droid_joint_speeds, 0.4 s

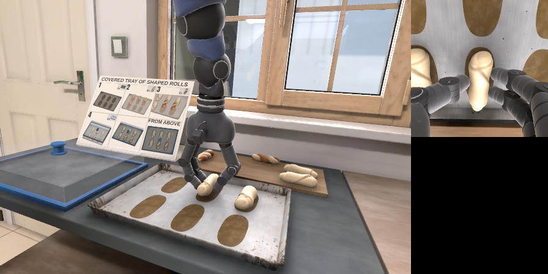R joints 1 128 -60 108 -20 16 53, 348 -899 39, 12 -8 -99, 66 75 2, 27, tips 0 -26 176, 15 24 177, -15 23 177. Torso joints 606. Base. Camera -160 -711 281, 92 -31 -24, -31 -95 5

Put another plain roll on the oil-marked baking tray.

[-0.03, -0.06, 0.02, -0.06, -0.03, 0.08, -0.01, 0.81, 0.000, -0.019, 0.004, 0.000, 0.019, 0.004, 0.000, 0.014, 0.003, 0.000, 0.000, 0.000, 0.000]
